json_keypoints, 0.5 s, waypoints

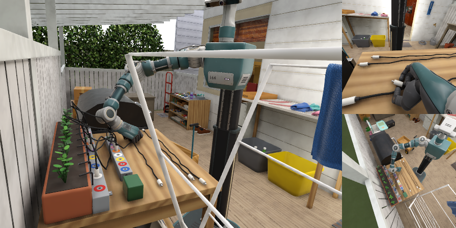R 360 -320 0, -42 -30 -85, -59 80 0, 10, tips 18 29 106, 18 65 107, 7 43 74, -10 40 66, -22 39 60. Base. Camera 1053 484 421, -76 -61 -25, -64 77 6
{"arm": {"points": [410.6, -283.8, 102.3, 369.0, -332.4, -0.3, 351.3, -308.4, -0.1], "thumb": [18.0, 29.2, 106.3], "index": [17.6, 64.6, 107.4], "middle": [6.5, 43.3, 74.0], "ring": [-9.8, 40.5, 65.6], "little": [-21.6, 38.8, 59.8]}, "base": [0.0, 0.0, 0.000]}

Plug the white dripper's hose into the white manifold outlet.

{"arm": {"points": [410.0, -283.6, 95.8, 368.0, -332.8, -6.3, 350.7, -309.7, -6.2], "thumb": [17.7, 28.8, 106.7], "index": [17.6, 59.6, 107.4], "middle": [5.7, 43.3, 74.0], "ring": [-9.8, 40.4, 66.5], "little": [-21.4, 38.8, 59.8]}}
